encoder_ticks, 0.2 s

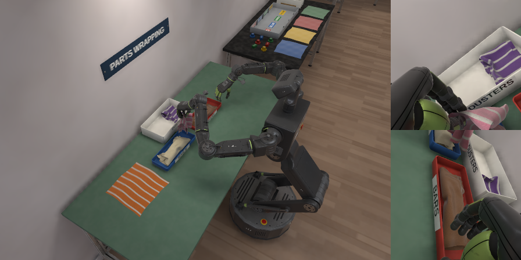R joints 88 55 -82 102 98 -59 -14, 494 -169 112, 1 0 -100, 51 86 1, 42, tips 15 18 124, 21 75 125, 4 75 125, -13 76 122, -28 78 109. L joints 87 42 -67 97 56 -84 51, 587 187 200, 10 0 -99, -99 0 -10, 0, tips 13 -36 124, 21 -51 126, 4 -51 125, -13 -47 121, -28 -49 109. Torso joints 345. Base. Camera -155 1221 1407, 37 -58 -73, -85 -53 -1
3048,2673,1109,3212,3167,1372,1884,42,15,18,124,21,75,125,4,75,125,-13,76,122,-28,78,109,3043,2522,1281,3155,2689,1089,2624,0,13,-36,124,21,-51,126,4,-51,125,-13,-47,121,-28,-49,109,345,0,0,2048

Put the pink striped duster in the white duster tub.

3049,2673,1109,3212,3167,1372,1885,42,15,18,124,21,76,125,4,76,126,-13,76,121,-28,78,109,3030,2505,1277,3113,2657,1131,2606,0,16,-56,118,20,-41,122,5,-46,123,-13,-48,122,-28,-50,109,345,0,0,2048
